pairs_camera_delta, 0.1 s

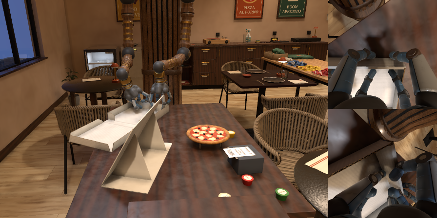R -169 -17 1871, 38 76 52, 92 -32 -21, 12, tips 0 3 178, 34 0 132, 0 34 132, -35 0 132. L -22 -16 1826, 3 93 36, 95 -15 29, 62, tips 0 41 179, 40 0 179, 0 -41 179, -41 0 179. Base. Camera 624, -2 -94 -33

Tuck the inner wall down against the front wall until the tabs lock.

R: position x=+1 y=+4 z=+3 rotation rx=+0.1 ry=+0.0 rz=+0.2 grip=+11 thumb thumb_x=+0 thumb_y=-11 thumb_z=+5 index index_x=+0 index_y=+0 index_z=+0 middle middle_x=+0 middle_y=+0 middle_z=+0 ring ring_x=+0 ring_y=+1 ring_z=+1 | L: position x=+0 y=+7 z=+3 grip=-1 thumb thumb_x=+0 thumb_y=+0 thumb_z=+0 index index_x=+0 index_y=+0 index_z=+0 middle middle_x=+0 middle_y=+1 middle_z=+0 ring ring_x=+0 ring_y=+0 ring_z=+0 | base forward=+0 left=+0 turn_left=+0.0
